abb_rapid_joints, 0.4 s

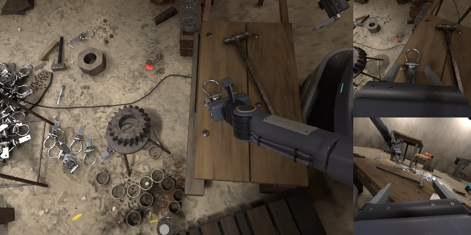R joints 33 45 -2 134 91 70 -34, 381 -117 447, 53 84 -7, 79 -47 39, 110. L joints 56 39 38 105 5 23 96, 515 289 401, 48 -48 -73, -71 -71 0, 69. Torso joints 28. Camera 428 640 1142, 22 -29 -93, -87 -48 -6
T_ROB_R: MoveAbsJ [32.5,45.0,-1.8,134.3,90.7,70.5,-33.5], vmax, fine, tool0;
T_ROB_R: g_MoveTo 110.0;
T_ROB_L: MoveAbsJ [56.4,38.7,37.8,104.6,5.0,22.7,95.9], vmax, fine, tool0;
T_ROB_L: g_MoveTo 69.0;
Set_torso [28.0];

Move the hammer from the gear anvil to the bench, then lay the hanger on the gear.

T_ROB_L: MoveAbsJ [54.1,40.5,36.3,103.9,4.6,21.1,96.5], vmax, fine, tool0;
T_ROB_L: g_MoveTo 61.0;
